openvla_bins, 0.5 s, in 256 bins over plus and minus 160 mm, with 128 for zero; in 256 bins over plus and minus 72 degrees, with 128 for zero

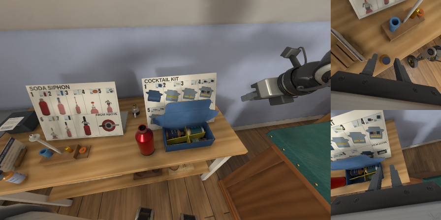R 303 -44 400, -8 17 98, 99 -11 10, 21. L -633 238 412, 26 33 91, 83 40 -39, 44. Base. Camera 565, 0 -70 -72

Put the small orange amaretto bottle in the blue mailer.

128 128 128 128 128 128 50 128 126 126 127 128 128 0 128 128 128
